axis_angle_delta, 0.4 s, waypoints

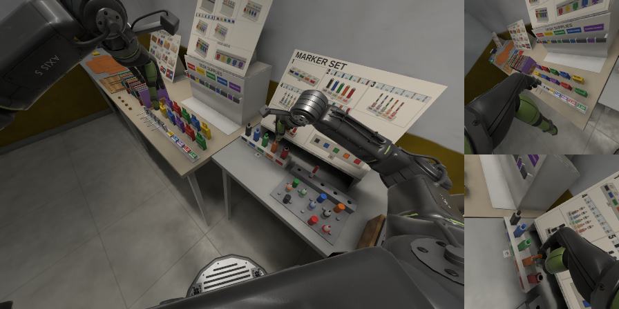R 492 -283 122, 2 -1 -100, 97 -26 2, 0, tips 15 36 124, 16 57 125, 7 45 63, -10 43 56, -22 42 51. L 555 98 300, 0 0 -100, -100 0 0, 96, tips 15 12 123, 21 -106 124, 4 -106 125, -13 -107 122, -28 -104 102. Base. Camera 99 -18 522, 64 -14 -75, -21 -98 0

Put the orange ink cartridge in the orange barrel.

right position: -0.1 0.0 -1.9; rotation: 0.33 -0.94 -0.04 0.1; thumb: 0.1 1.2 -0.4; index: 0.2 -1.0 -0.3; middle: 0.0 -0.1 0.1; ring: 0.0 -0.1 0.0; little: 0.1 0.0 0.0
left position: 0.0 0.0 0.0
base: 0.0 0.0 0.0
